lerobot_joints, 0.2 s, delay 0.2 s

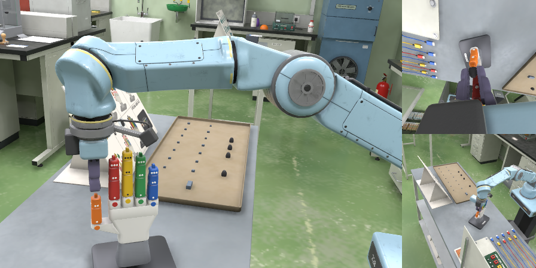R joints -11 57 7 39 -36 102 -45, 727 164 1094, -2 3 -100, 47 -88 -3, 14. Torso joints 583. Base. Camera 458 721 1430, 15 -92 -37, -98 -19 7
{"j1.pos": -11.2, "j2.pos": 57.4, "j3.pos": 6.9, "j4.pos": 38.7, "j5.pos": -35.5, "j6.pos": 102.0, "j7.pos": -44.7, "grip.pos": 19, "t1.pos": 582.7, "forward.pos": 0.0, "left.pos": 0.0, "turn_left.pos": 0.0}

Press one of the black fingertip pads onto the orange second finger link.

{"j1.pos": -11.0, "j2.pos": 56.8, "j3.pos": 7.3, "j4.pos": 41.8, "j5.pos": -34.3, "j6.pos": 98.0, "j7.pos": -42.7, "grip.pos": 0, "t1.pos": 582.7, "forward.pos": 0.0, "left.pos": 0.0, "turn_left.pos": 0.0}
